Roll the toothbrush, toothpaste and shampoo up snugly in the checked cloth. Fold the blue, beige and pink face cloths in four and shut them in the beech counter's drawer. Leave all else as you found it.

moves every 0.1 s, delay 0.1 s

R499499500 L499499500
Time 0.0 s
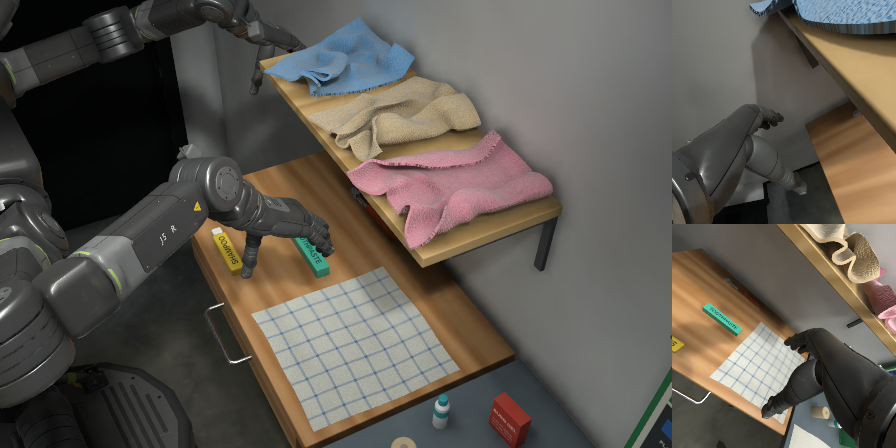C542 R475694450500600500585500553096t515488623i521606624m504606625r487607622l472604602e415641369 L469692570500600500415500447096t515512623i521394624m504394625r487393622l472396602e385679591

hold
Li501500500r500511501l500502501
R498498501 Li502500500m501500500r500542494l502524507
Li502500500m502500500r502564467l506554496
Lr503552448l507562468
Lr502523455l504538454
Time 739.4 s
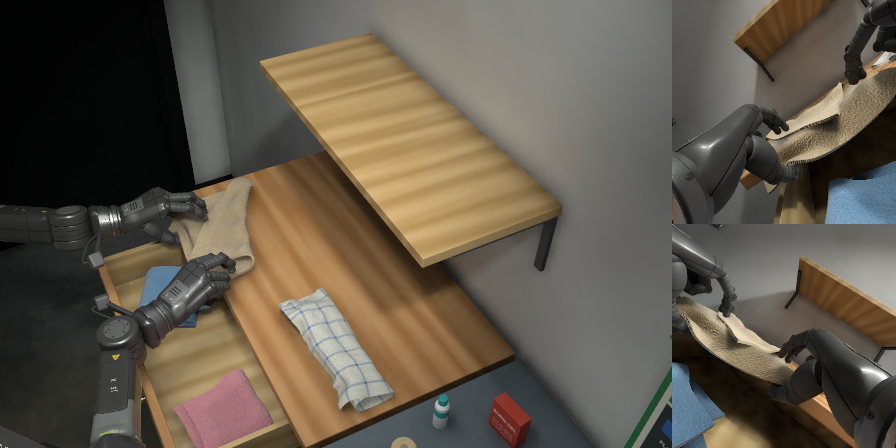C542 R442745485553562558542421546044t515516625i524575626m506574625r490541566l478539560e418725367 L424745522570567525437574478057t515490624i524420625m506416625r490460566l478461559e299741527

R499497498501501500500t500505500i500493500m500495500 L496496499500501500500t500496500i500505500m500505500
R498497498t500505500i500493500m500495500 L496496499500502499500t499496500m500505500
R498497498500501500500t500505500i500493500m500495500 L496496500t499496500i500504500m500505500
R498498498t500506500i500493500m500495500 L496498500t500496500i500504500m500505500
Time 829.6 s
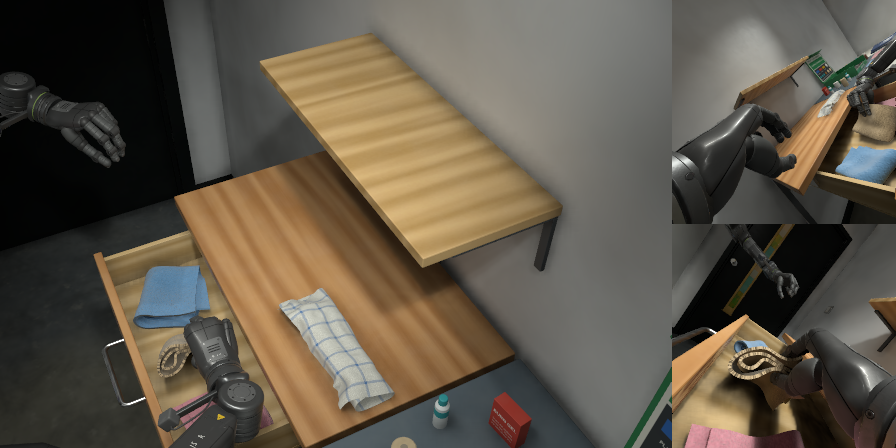C542 R434754457472573563471432567007t520532625i525555627m507554626r490543556l478542551e421712349 L389711534561574473432567529026t515474624i524433625m506433625r490460566l478461559e269675552

R501499496
R502499495
R503499493499500499500
R502500493
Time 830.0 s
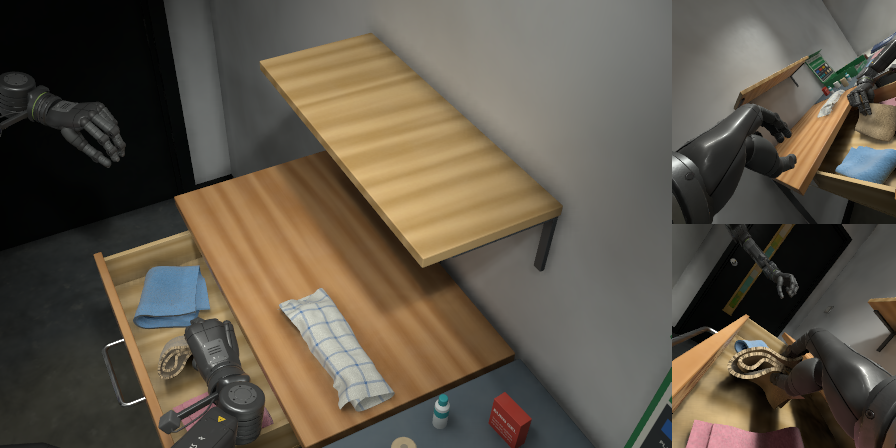C542 R434754456472573563471432567007t520532625i525555627m507554626r490543556l478542551e421712349 L389711534561574473432567529026t515474624i524433625m506433625r490460566l478461559e269675552

R502500493499500499500
R502500492
R503500492499500500500
R503500492499500500500
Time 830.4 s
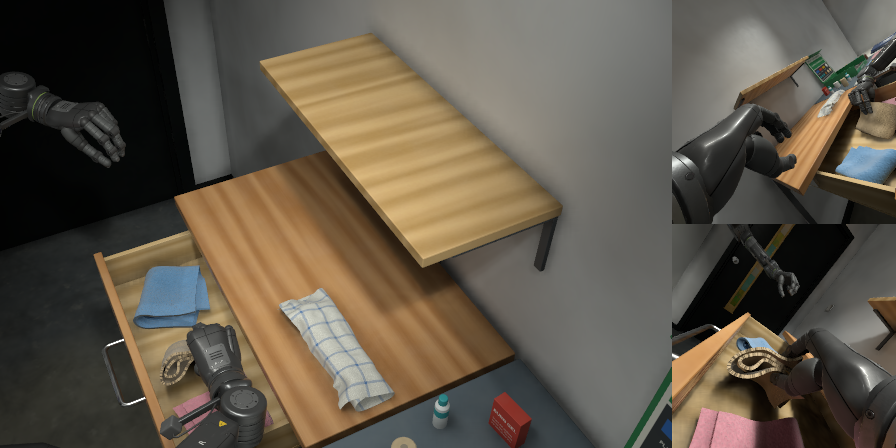C542 R436754453473574561470433568007t520532625i525555627m507554626r490543556l478542551e421711347 L389711534561574473432567529026t515474624i524433625m506433625r490460566l478461559e269675552

R503500493499500499500
R502500493498500499500
R502500494
R502500495499500499500
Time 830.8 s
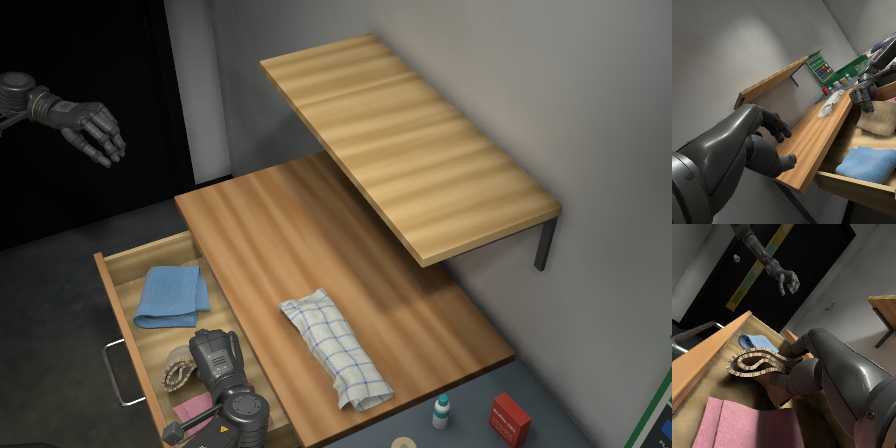C542 R437755450474576560470435570007t520532625i525555627m507554626r490543556l478542551e421710345 L389711534561574473432567529026t515474624i524433625m506433625r490460566l478461559e269675552

R501500496
R500499497
hold
hold
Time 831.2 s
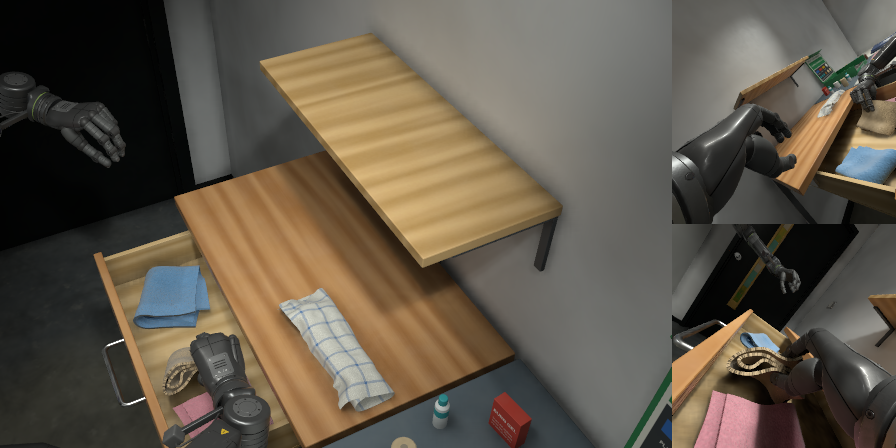C542 R438756449475577559469436570007t520532625i525555627m507553626r490543556l478542551e421709345 L389711534561574473432567529026t515474624i524433625m506433625r490460566l478461559e269675552

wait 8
R499500500
R499501500499500500500
R500503499498500499500
R500503499498500499500
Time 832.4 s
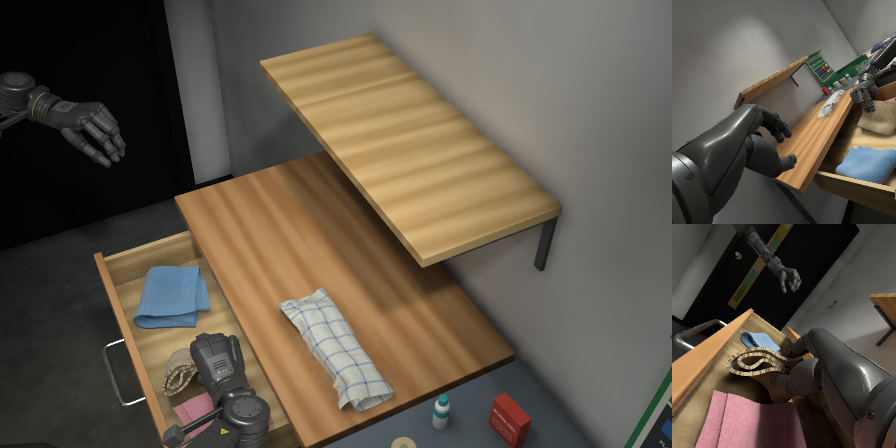C542 R438756449475577558470436571007t520532625i525555627m507553626r490543556l478542551e421709345 L389711534561574473432567529026t515474624i524433625m506433625r490460566l478461559e269675552

R499504500498500499500
R499505501498499499500m498490495
R499505501497499499500
R498505502497500499500
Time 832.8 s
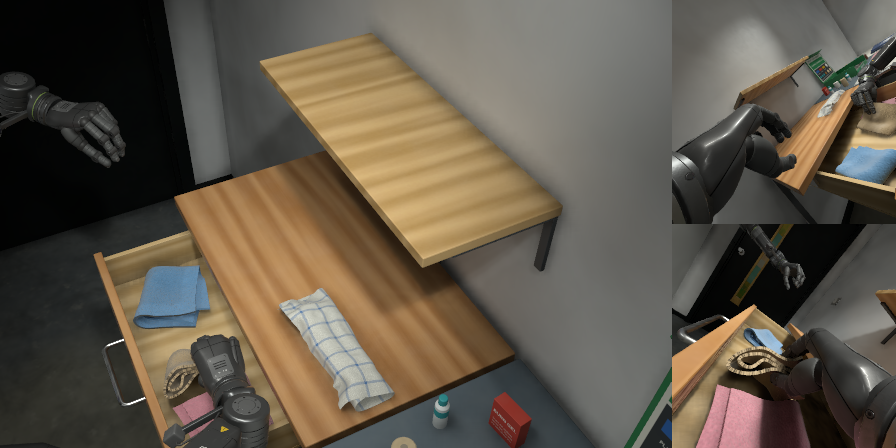C542 R438759449475579556468439573007t520532625i524555627m507554626r490543556l478542551e421709346 L389711534561574473432567529026t515474624i524433625m506433625r490460566l478461559e269675552

R498504502498500499500
R498504503498500499500
R498504504498500499500
R497503506498500499500
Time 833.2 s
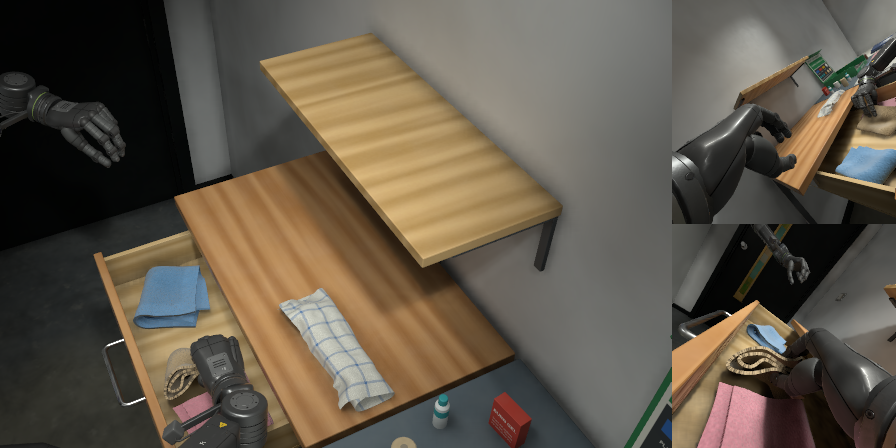C542 R437761450477582553468442575007t520532625i524554627m506554626r490543556l478542551e422709347 L389711534561574473432567529026t515474624i524433625m506433625r490460566l478461559e269675552

R497503507
R496503508499500499500
R496503508
R496502507
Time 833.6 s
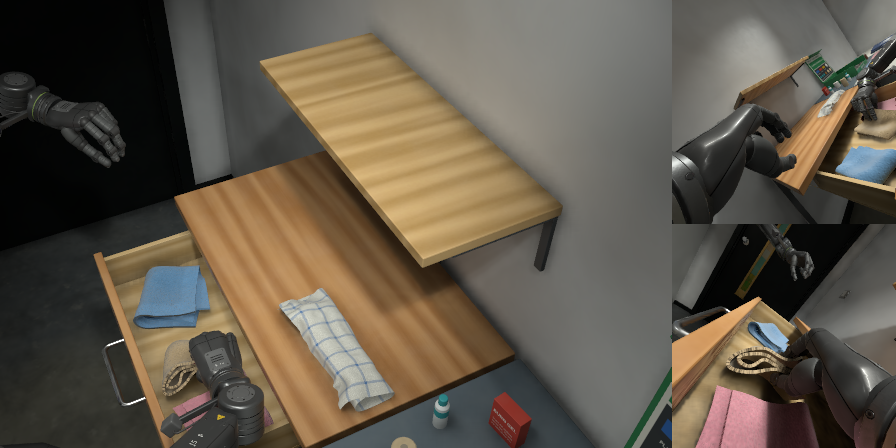C542 R436763454477583551467444576007t520532625i524554627m506553626r490543556l478542551e423709349 L389711534561574473432567529026t515474624i524433625m506433625r490460566l478461559e269675552

R496503507
R496503507
R496502506
R497501504
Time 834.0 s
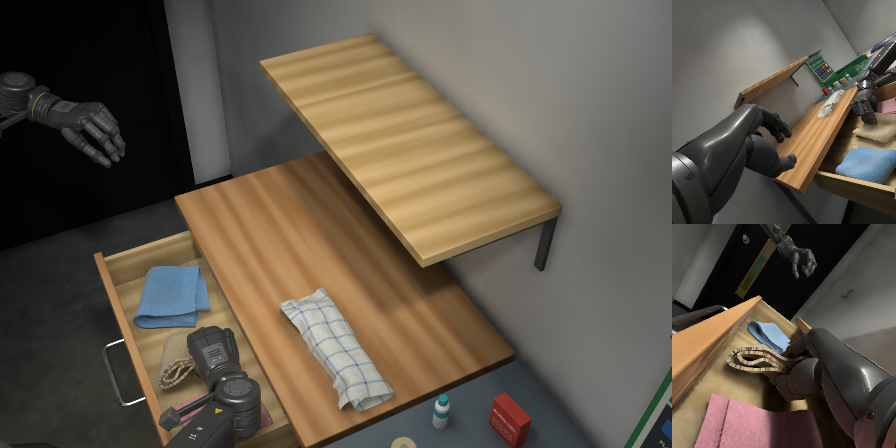C542 R434764457477583551467444576007t520532626i524554627m506553625r490543556l478542551e423711352 L389711534561574473432567529026t515474624i524433625m506433625r490460566l478461559e269675552

R498500503
R499500502
hold
hold
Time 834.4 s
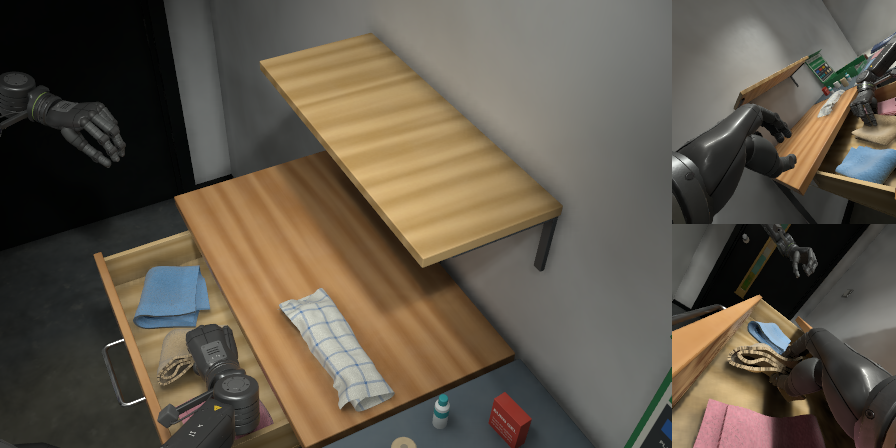C542 R434765459478583551467444576007t520532626i524554627m506553625r490543556l478542551e423711353 L389711534561574473432567529026t515474624i524433625m506433625r490460566l478461559e269675552

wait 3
Rt497521493i497489496m500493496r500500501l500500501
Rt496508497i499501499m500504499r500499502
Rt495493499i500514500m500517500r500498506l501498505
Rt495488499i500518499m500519500r500498509l501497507
R499498500t496486499i499518499m500518500l501498506
Ri499511498m500509500l500499504
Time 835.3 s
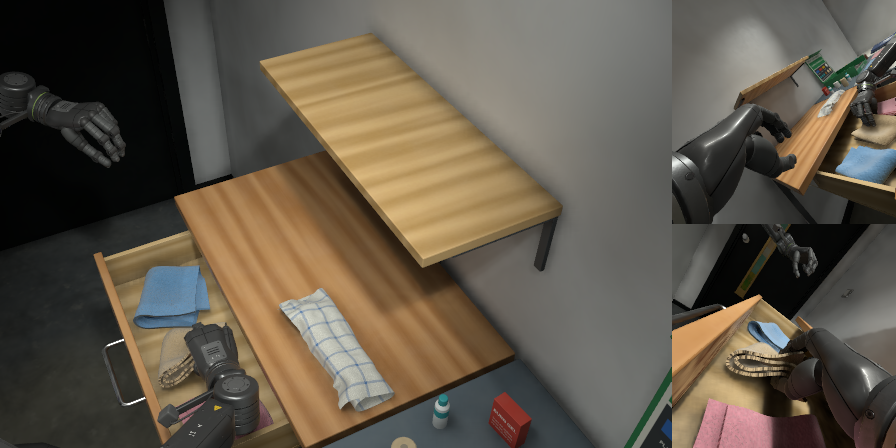C542 R434765459478583551467444576025t516527625i524565627m506567625r490540561l478540555e423711353 L389711534561574473432567529026t515474624i524433625m506433625r490460566l478461559e269675552

Rt500497500i500504499m500502500r500500502
R500499499i500499500
Rt500501500
R500498499t500501500i500499500
hold
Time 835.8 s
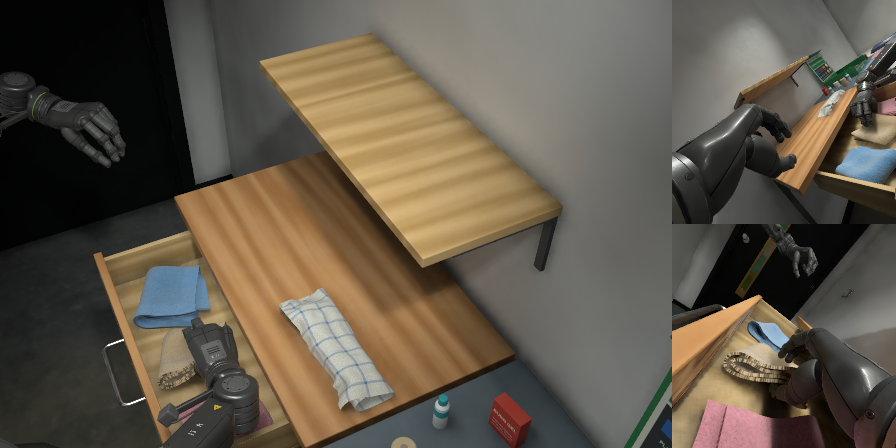C542 R434765459478583551467444576041t515518624i523575626m506574625r490540566l478539559e423711353 L389711534561574473432567529026t515474624i524433625m506433625r490460566l478461559e269675552

R500497499
hold
R499498499
R499498498
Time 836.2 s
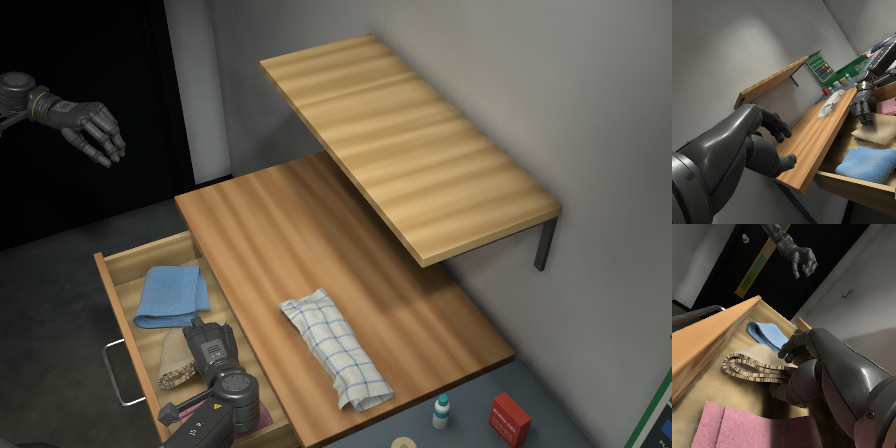C542 R434764459478583551467444576040t515519624i523574625m506574625r490540566l478539559e423711353 L389711534561574473432567529026t515474624i524433625m506433625r490460566l478461559e269675552

hold
R500498499
R500498499
R500498498
R501498496
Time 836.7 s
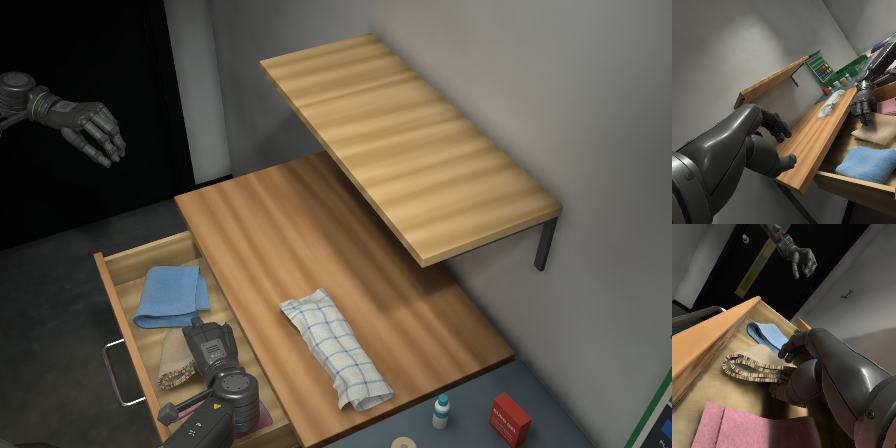C542 R434764459478583551467444576040t515519624i523574625m506574625r490540566l478539559e423711353 L389711534561574473432567529026t515474624i524433625m506433625r490460566l478461559e269675552

R502498494499500499500
R503498491498500499500
R504498490498500499500
R504498490
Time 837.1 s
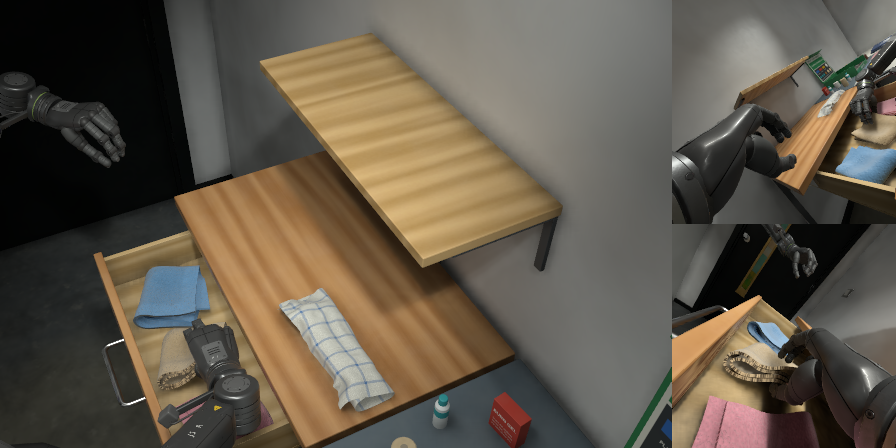C542 R435763456478584550466446577040t515519624i523574625m506574625r490540566l478539559e423709351 L389711534561574473432567529026t515474624i524433625m506433625r490460566l478461559e269675552

R504498490
R505497490
R505495490
R505491490500500499500
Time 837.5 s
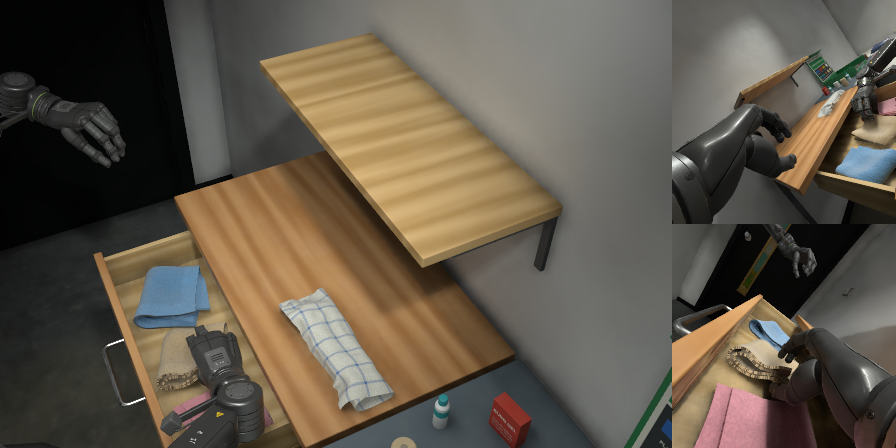C542 R437763452479585549466447578040t515519624i523574625m506574625r490540566l478539559e423708349 L389711534561574473432567529026t515474624i524433625m506433625r490460566l478461559e269675552

R504489491
R503487491
R502486492
R501485493500501500500
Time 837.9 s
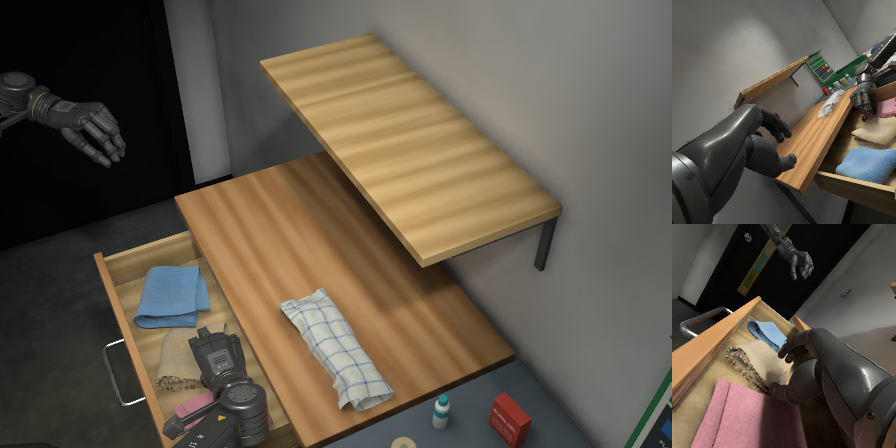C542 R439759449479585549466447578040t515519624i523574625m506574625r490540566l478539559e423705346 L389711534561574473432567529026t515474624i524433625m506433625r490460566l478461559e269675552

R500483495500502500500
R498480494501503501500
R496477494501505501500
R495475493501507500500
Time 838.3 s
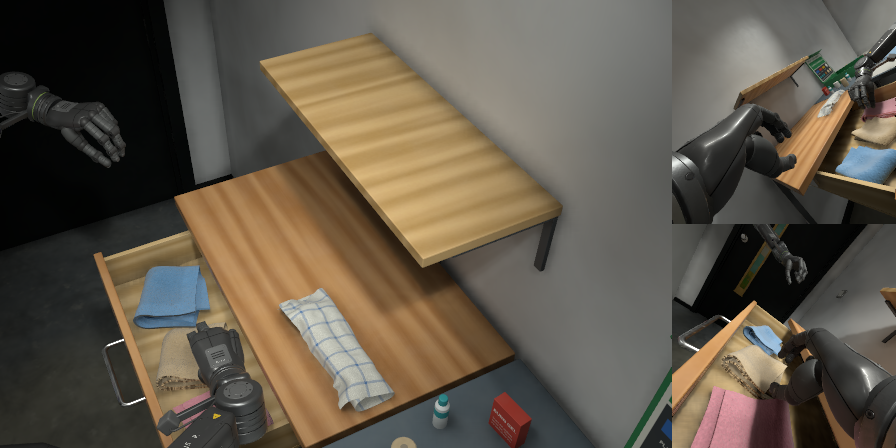C542 R439752446480585550468447578040t515519624i523574625m506574625r490540566l478539559e422702342 L389711534561574473432567529026t515474624i524433625m506433625r490460566l478461559e269675552

R494472493501507500500
R493470493502508501500
R494473495502508501500
R495480496501506500500
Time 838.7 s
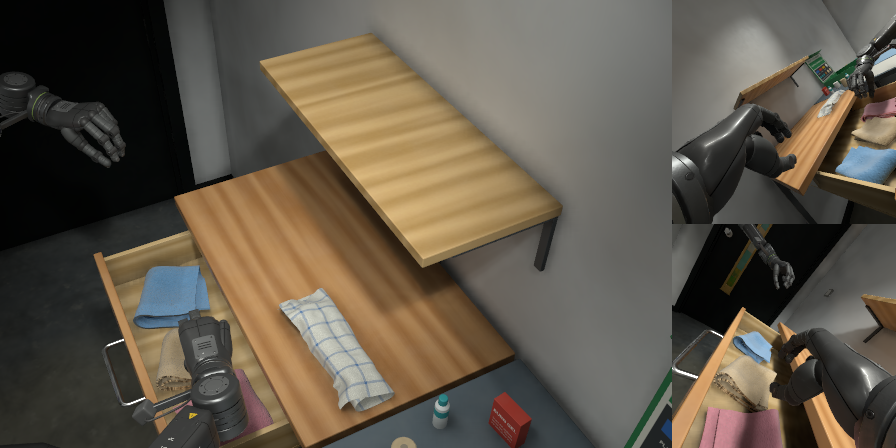C542 R437740444485584553477445580040t515519624i523574625m506574625r490540566l478539559e419696333 L389711534561574473432567529026t515474624i524433625m506433625r490460566l478461559e269675552

R497489498501503500500
R498494499
R499498499
hold
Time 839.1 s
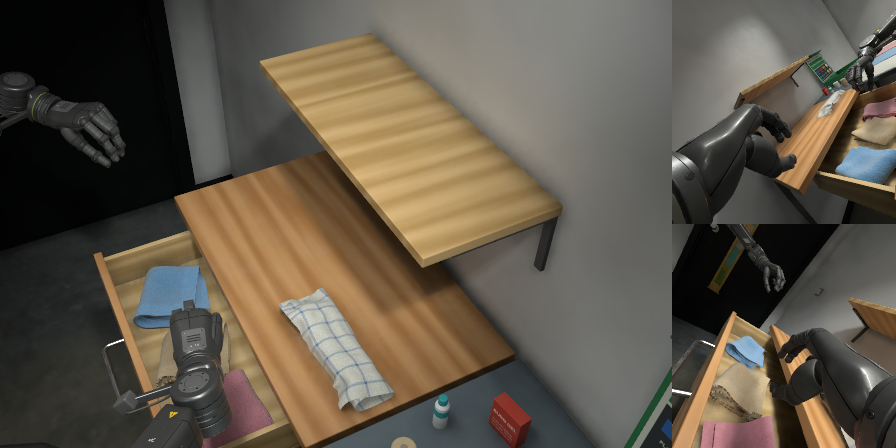C542 R435735443488583555482444581040t515519624i523574625m506574625r490540566l478539559e417693329 L389711534561574473432567529026t515474624i524433625m506433625r490460566l478461559e269675552

hold
hold
R498500500500501500500t500503500i500498500m500497500
R495501499501502500500t500505500i500495500m500495500
R491502499502503500500
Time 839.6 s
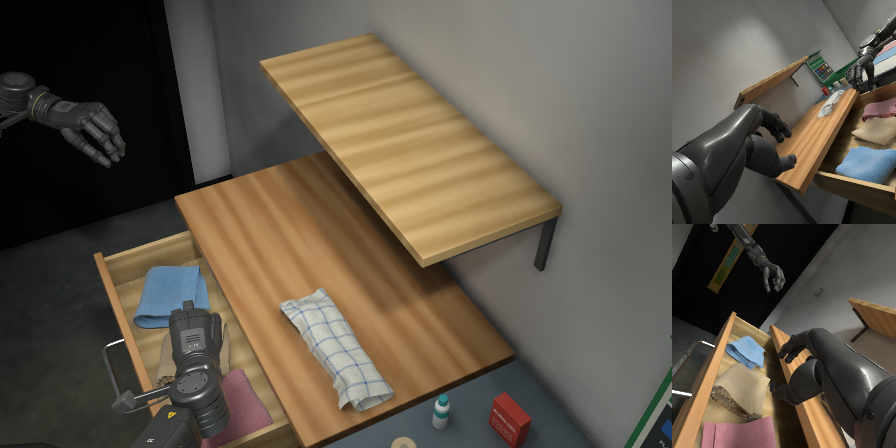C542 R435735443489583555483444581038t515520624i523573625m506573625r490540566l478539559e417693329 L389711534561574473432567529026t515474624i524433625m506433625r490460566l478461559e269675552

R487502499503505501500t500504500i500495500m500495500
R483504498503507501500t500504500i500495500m500495500
R480505497504508501500t500504500i500495500m500495500
R479505498504508500500t500504500i500495500m500495500
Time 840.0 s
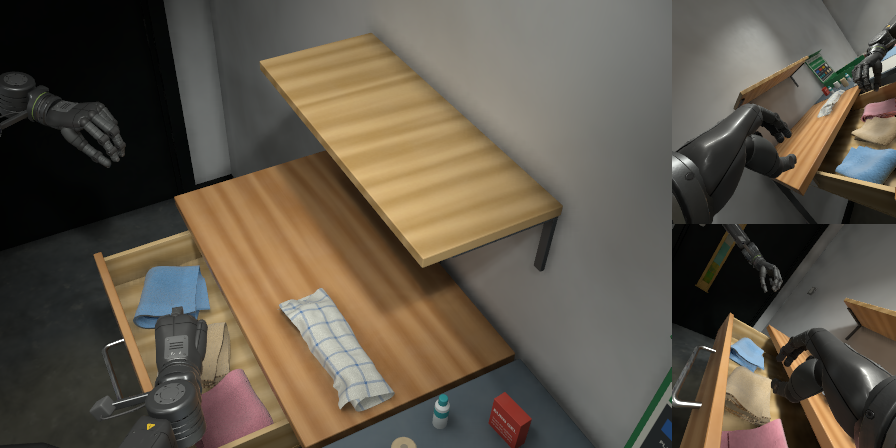C542 R429736443493580559490440580026t515525624i523567625m506566625r490540566l478539559e414694326 L389711534561574473432567529026t515474624i524433625m506433625r490460566l478461559e269675552

R479505498504508500500t500504500i500495500m500495500
R479506499504508500500t500504500i500495500m500495500
R479506499504508501500t500505500i500495500m500495500
R479506499504508500500t500505500i500495500m500495500
